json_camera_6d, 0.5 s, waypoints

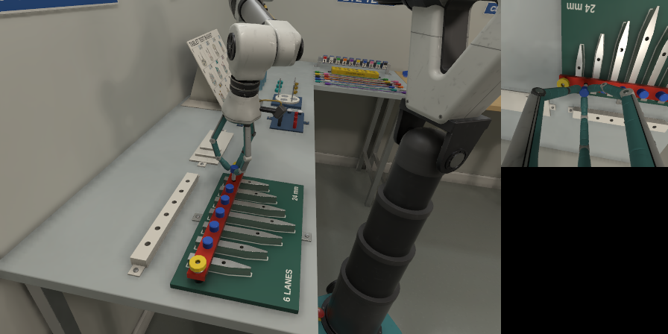R -40 1 717, -13 77 63, -57 46 -68, 16, tips 0 -14 199, 12 7 199, -13 7 199. Base. Camera 473, 7 -84 -54
{"arm": {"position": [-0.040, 0.001, 0.717], "rotation": [0.811, 0.447, -0.378, -0.571, 0.459, -0.681], "gripper": 0.016, "thumb": [0.000, -0.014, 0.199], "index": [0.012, 0.007, 0.199], "middle": [-0.013, 0.007, 0.199]}, "base": [0.000, 0.000, 0.000]}

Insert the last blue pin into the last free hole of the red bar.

{"arm": {"position": [-0.040, 0.012, 0.724], "rotation": [0.812, 0.443, -0.381, -0.569, 0.453, -0.686], "gripper": 0.001, "thumb": [0.000, -0.010, 0.198], "index": [0.007, 0.003, 0.197], "middle": [-0.007, 0.003, 0.197]}, "base": [0.000, 0.000, 0.000]}
